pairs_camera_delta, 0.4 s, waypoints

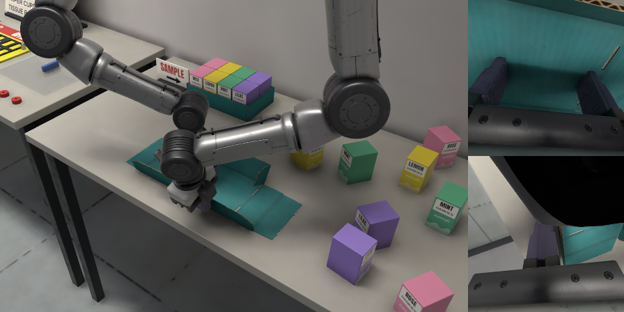R -71 103 961, 17 60 78, 56 -71 42, 0. L -97 37 1090, -1 79 62, -81 -37 46, 94. Base. Camera 715, 1 -79 -62

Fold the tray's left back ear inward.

R: position x=+46 y=+44 z=-32 rotation rx=-9.7 ry=-4.4 rz=+5.5 | L: position x=-2 y=+7 z=+5 rotation rx=+0.1 ry=+0.0 rz=+0.1 grip=+1 | base forward=+0 left=+0 turn_left=+0.0
